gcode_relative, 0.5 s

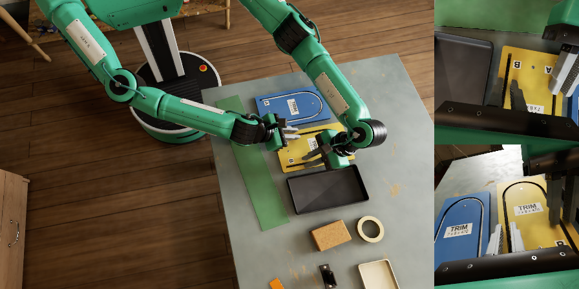R 677 361 848, 10 84 -53, 99 -11 0, 14. L 777 364 847, -6 -50 -86, -99 11 0, 14. Camera 939 53 1685, -34 6 -94, 29 96 -4

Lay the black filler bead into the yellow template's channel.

T1 G91 G1 X-8.4 Y-4.4 Z45.6
T2 G91 G1 X0.4 Y-1.4 Z46.7 A-0.1 B0.1 C0.0 S14.4
